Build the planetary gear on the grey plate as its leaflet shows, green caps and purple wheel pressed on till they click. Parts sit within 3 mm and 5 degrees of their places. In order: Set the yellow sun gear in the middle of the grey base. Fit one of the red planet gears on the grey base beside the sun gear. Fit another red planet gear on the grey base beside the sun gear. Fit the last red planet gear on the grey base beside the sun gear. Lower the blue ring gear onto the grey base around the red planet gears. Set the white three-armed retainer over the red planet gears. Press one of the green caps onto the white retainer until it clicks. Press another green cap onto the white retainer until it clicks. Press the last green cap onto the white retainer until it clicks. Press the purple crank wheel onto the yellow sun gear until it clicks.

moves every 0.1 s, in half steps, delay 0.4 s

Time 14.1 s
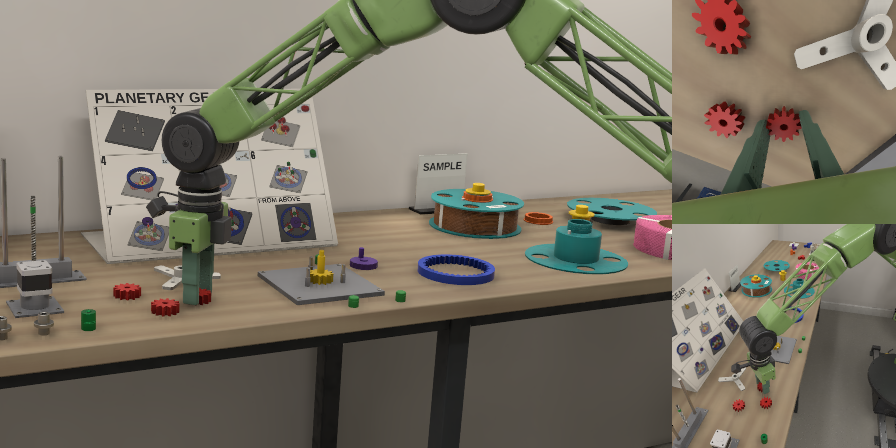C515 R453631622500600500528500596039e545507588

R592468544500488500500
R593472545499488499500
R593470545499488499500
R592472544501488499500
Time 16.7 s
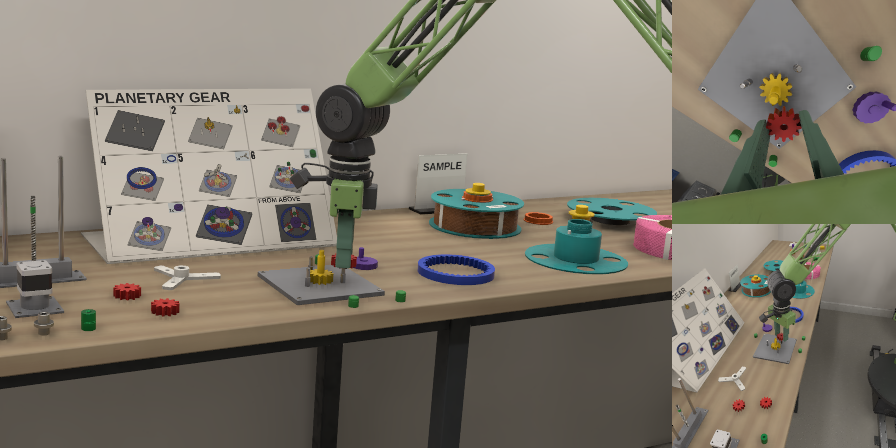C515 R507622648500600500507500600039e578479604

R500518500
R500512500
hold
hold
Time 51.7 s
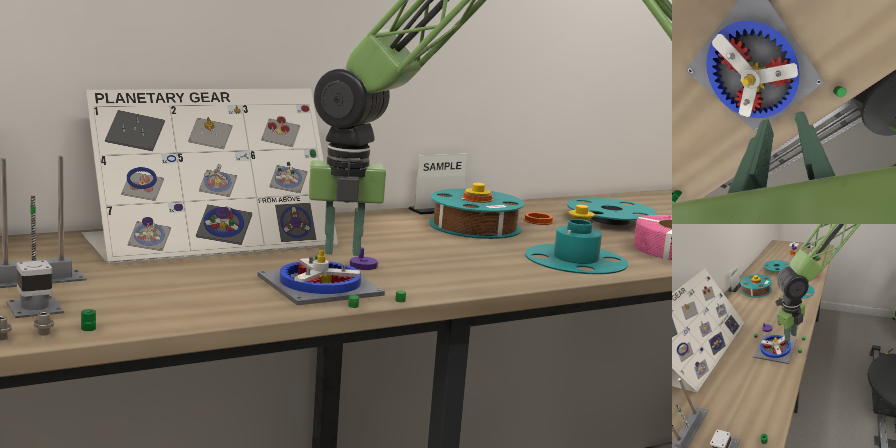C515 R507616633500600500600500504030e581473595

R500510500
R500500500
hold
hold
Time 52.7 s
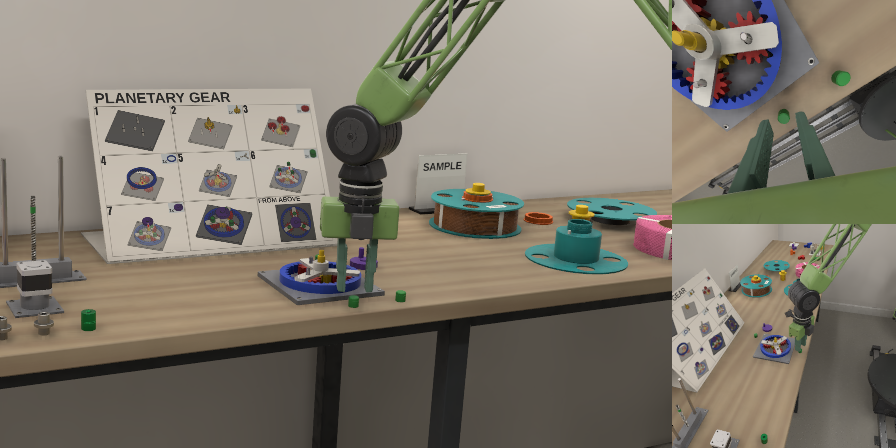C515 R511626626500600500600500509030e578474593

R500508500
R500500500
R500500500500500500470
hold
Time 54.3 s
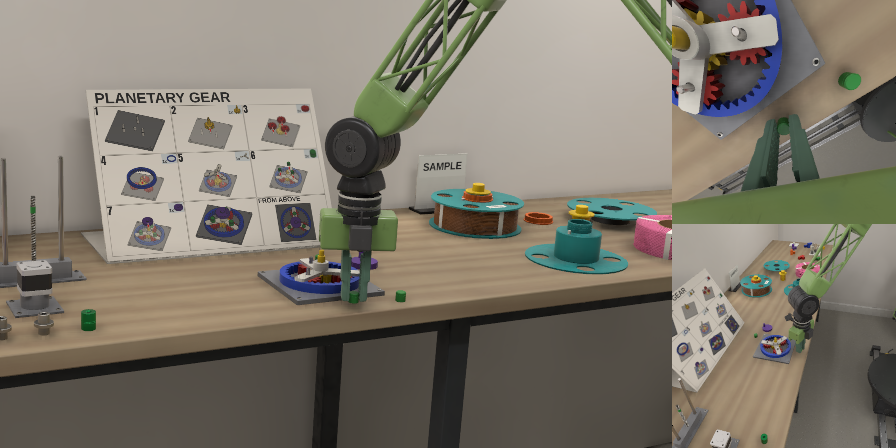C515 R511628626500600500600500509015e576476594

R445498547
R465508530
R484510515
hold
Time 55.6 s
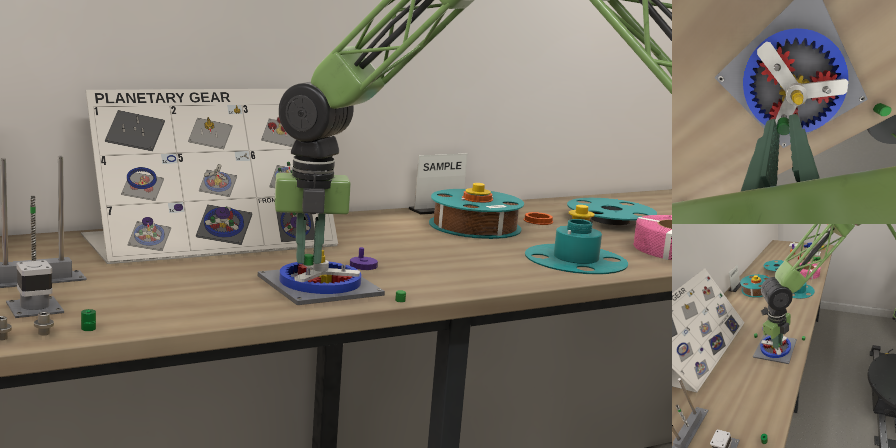C515 R493621641500600500600500509015e571483600

R500514500
R500512500
R500504500
hold
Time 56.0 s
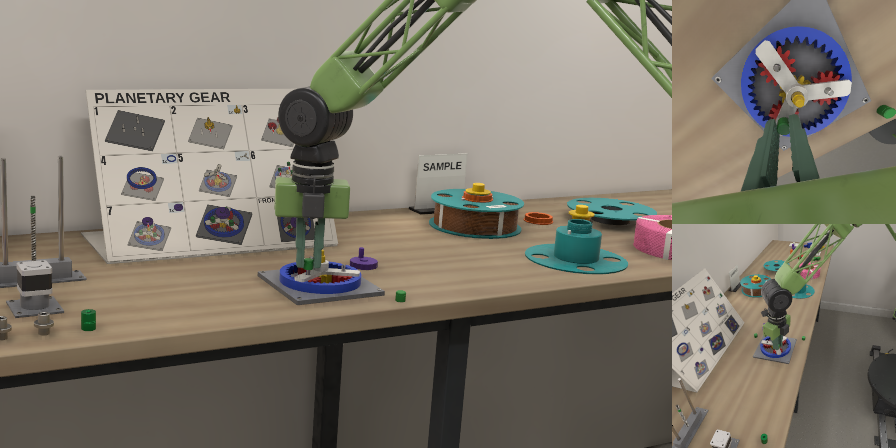C515 R493623641500600500600500509015e570484600

hold
R500510500
R500518500
R500524500
R500528500
R500530500
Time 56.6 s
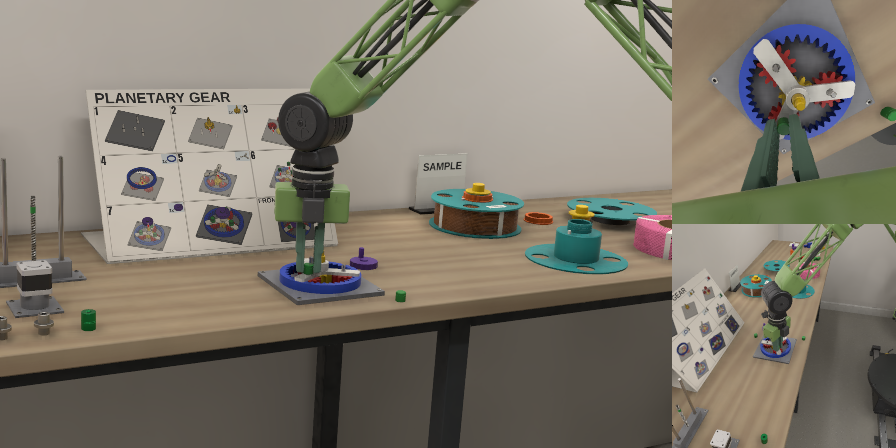C515 R493625641500600500600500509015e569485601

R500532500
hold
hold
hold
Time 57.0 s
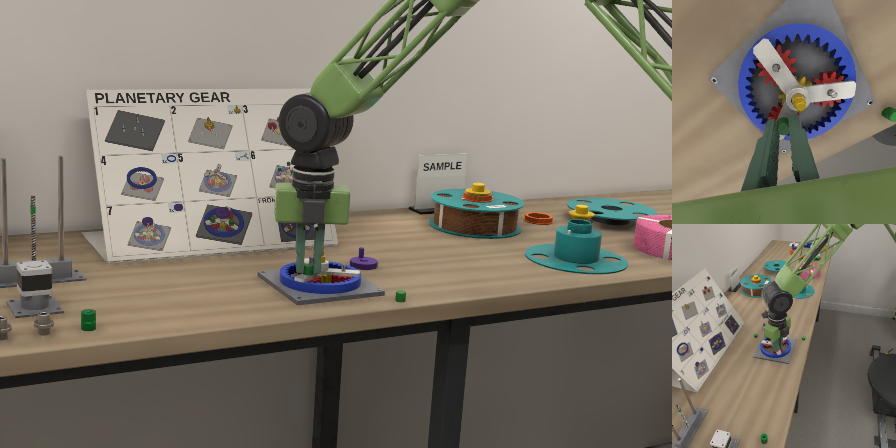C515 R493625641500600500600500509015e569485601

R500516500
R500506500
R500500500
R500496500
R500494500
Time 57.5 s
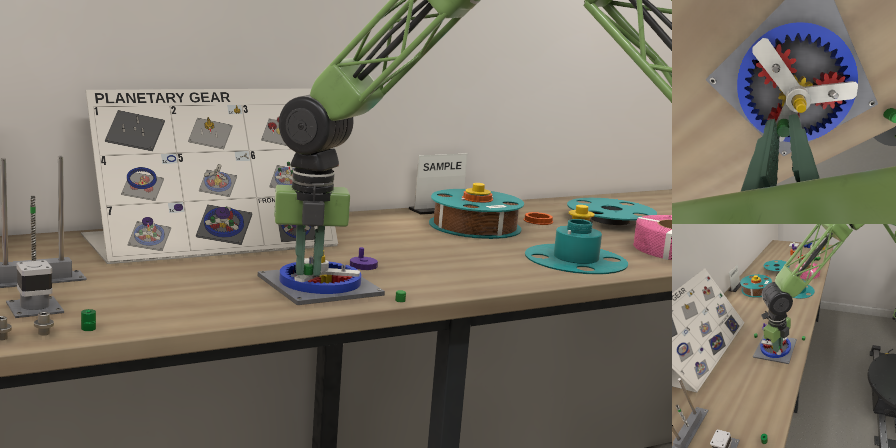C515 R493626641500600500600500509015e569485601

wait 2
R500494500500502500510
hold
R500496500500500500500
hold
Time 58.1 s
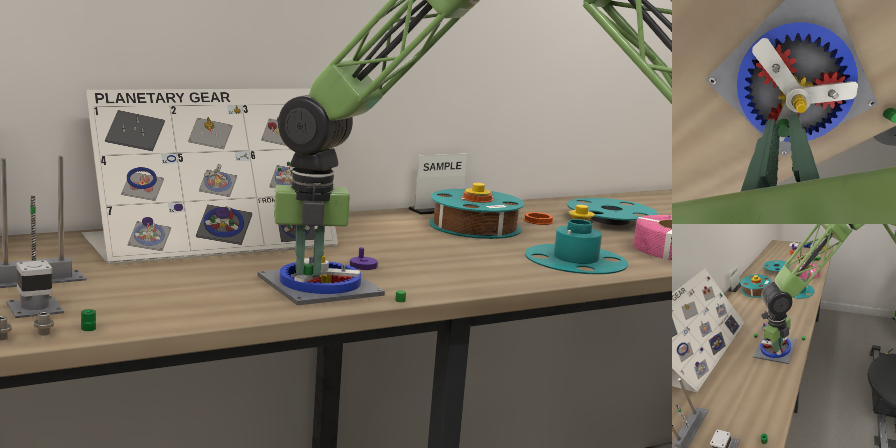C515 R493626641500600500600500509015e569485601

R500490500
R500466500
R500438500
R501418501
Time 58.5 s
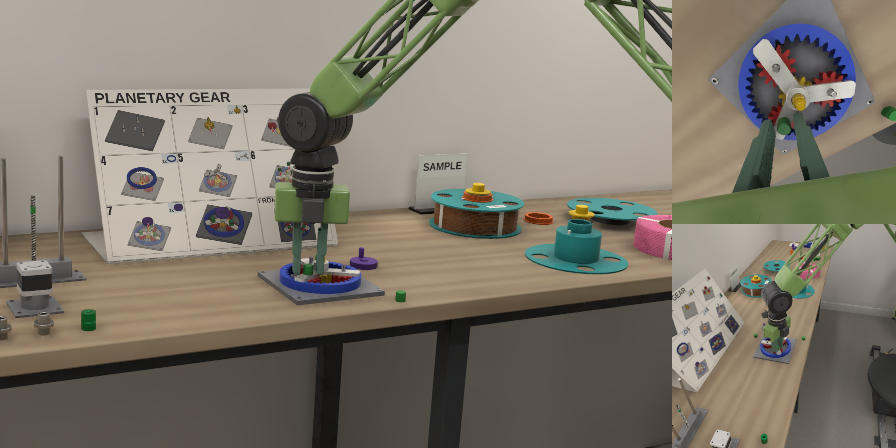C515 R493625641500600500600500508025e569485600

R503430521500496500505
R508468558500488500500
R509506586499484499500
R510520594500482500500
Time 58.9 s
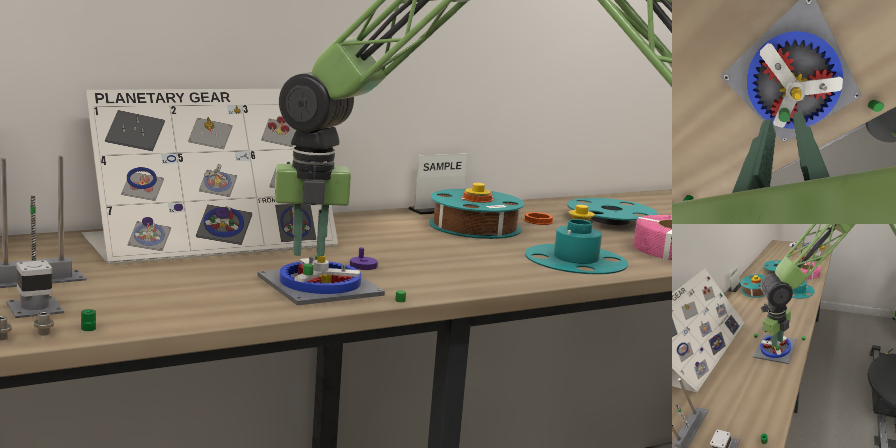C515 R493615641500600500600500509025e572481599

R510524594500480500500
R511524596500480500500
R510532589500482500500
R507544576501486501500
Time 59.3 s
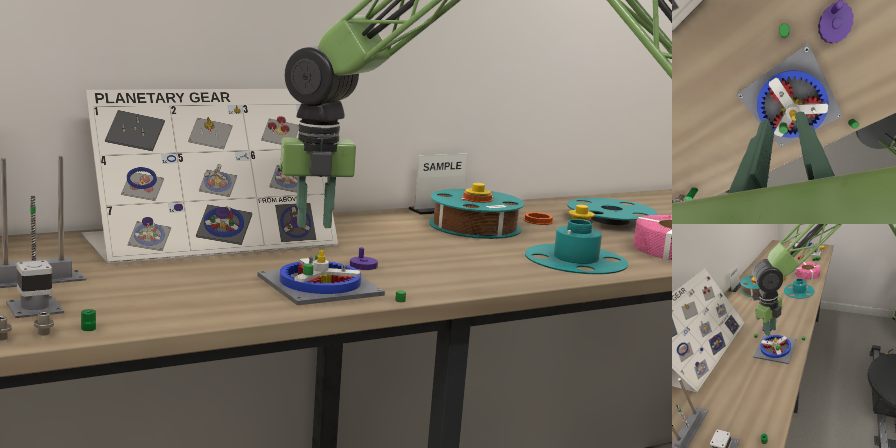C515 R495609654500600500598500517030e576480603

R505552552501490501500
R501552523
R502540504
R501520499
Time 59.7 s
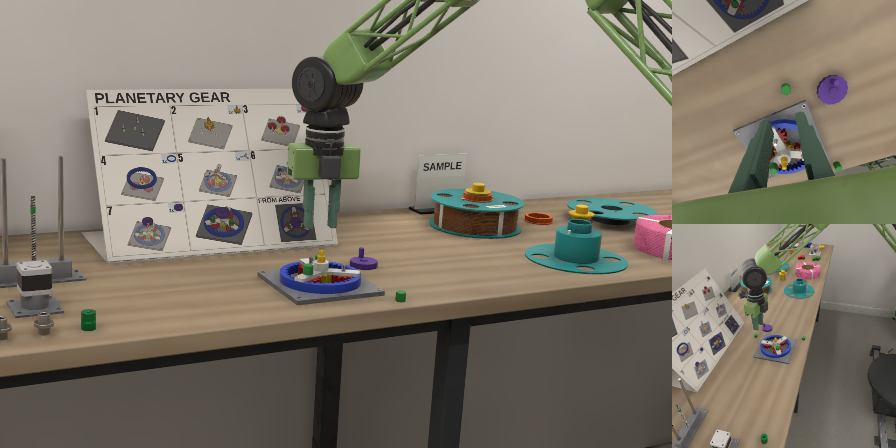C515 R497616674500600499595500531030e575488616

R500504500
hold
hold
hold
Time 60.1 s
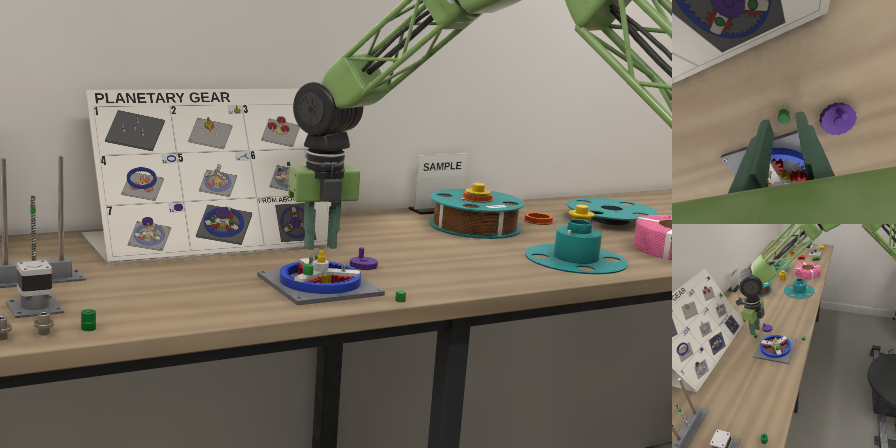C515 R497626679500600500594500534030e573495622

R501512499
R501524499
R499528499
R499524499
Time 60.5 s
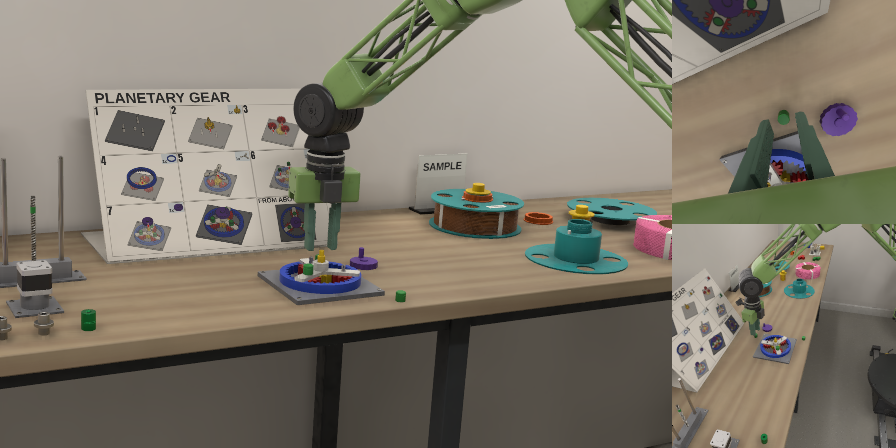C515 R497626679500600500594500534030e573495623

R499514499
R500506500
hold
R500500500500500500470
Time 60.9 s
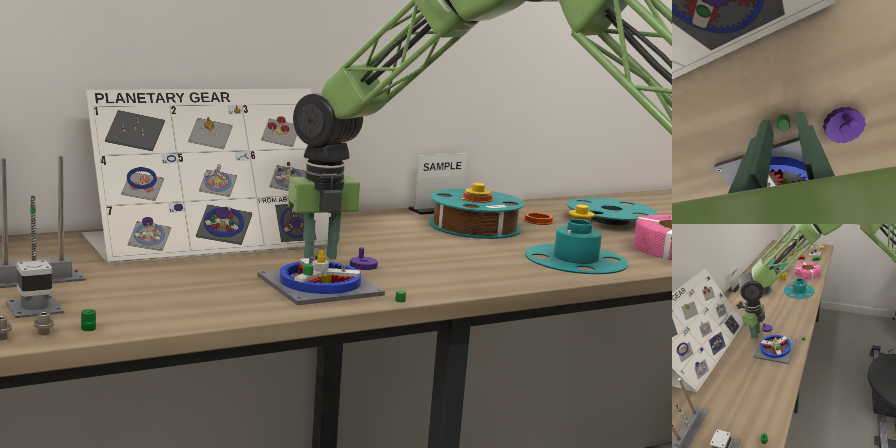C515 R497630679500600500594500534030e572497623

R500500500
hold
hold
hold
hold
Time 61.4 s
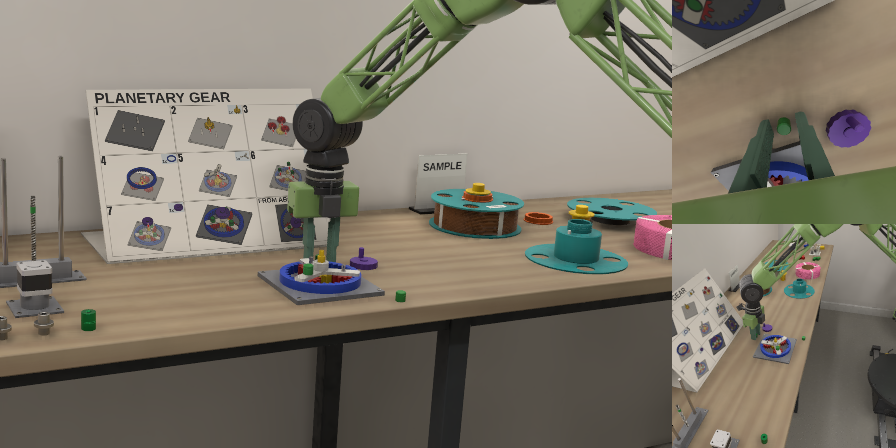C515 R497632679500600500594500534030e571498624

hold
hold
hold
hold
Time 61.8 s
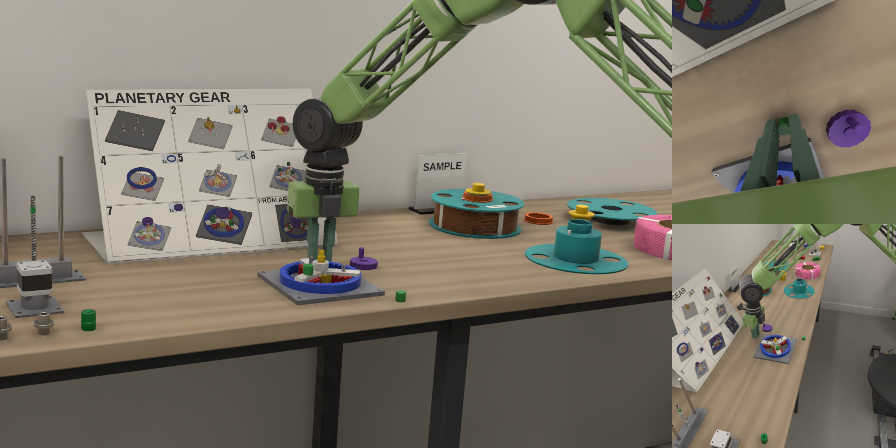C515 R497632679500600500594500534015e571498624

R500480494
R497462482
R495456458
R490464435
R487464421
R487468424
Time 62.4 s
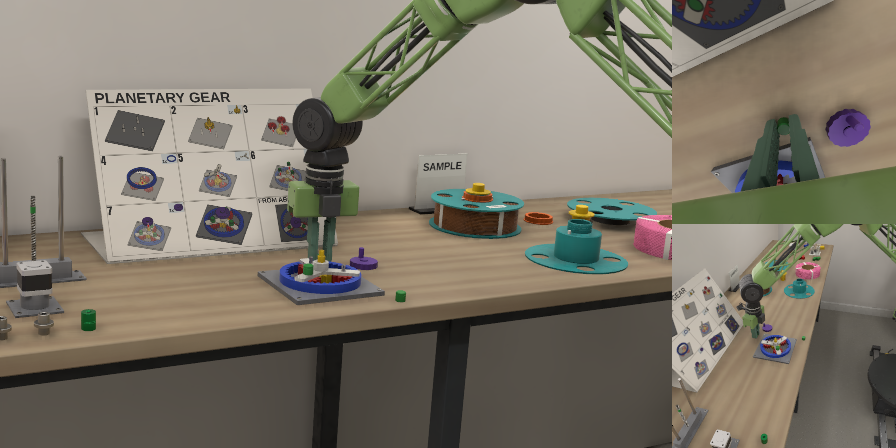C515 R497631678500600500594500534015e571497623

R489488443499500499500
R495504463
R497510482
hold
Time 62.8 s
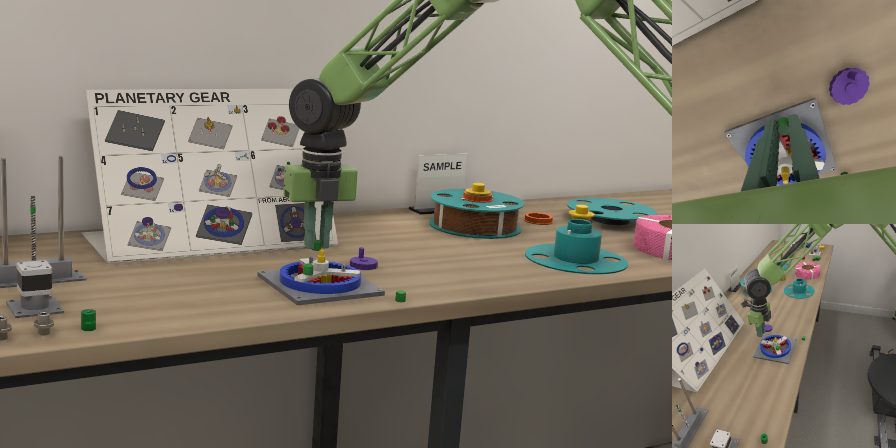C515 R495622666499600500594500534015e573489614

hold
hold
hold
R500504500
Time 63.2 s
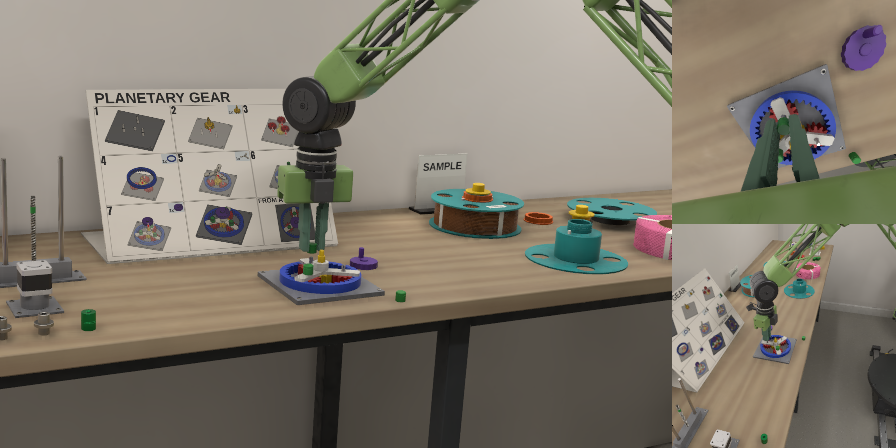C515 R494621657500600500594500534015e572487609

R500506500
R500508500
R500508500
R500510500
R500512500
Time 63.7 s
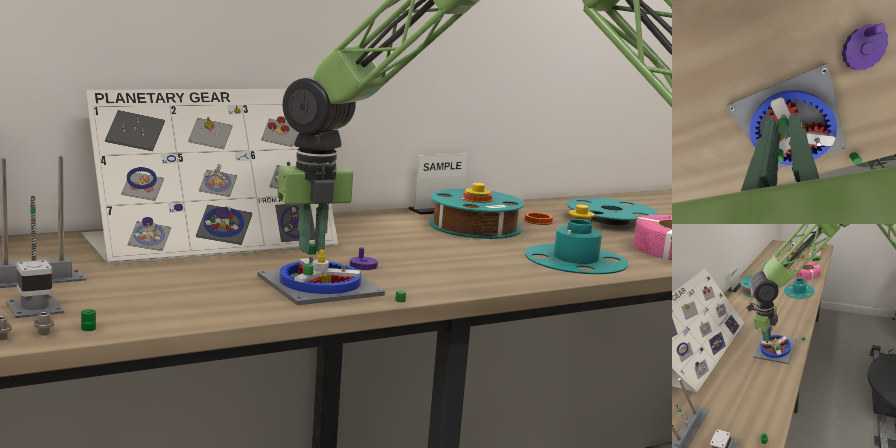C515 R494621657500600500594500534015e572487609

R500514500
R500512500
hold
hold
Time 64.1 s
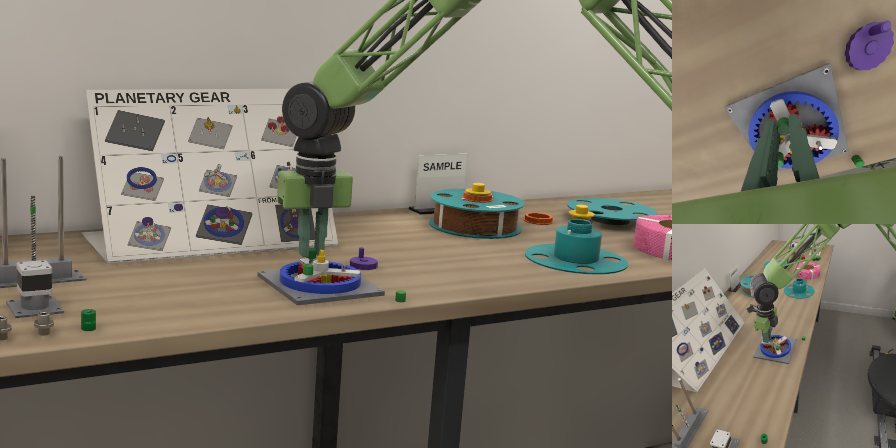C515 R494623657500600500594500534015e571488609

hold
R500510500
R500518500
R500524500
R500528500
R500530500
R500532500
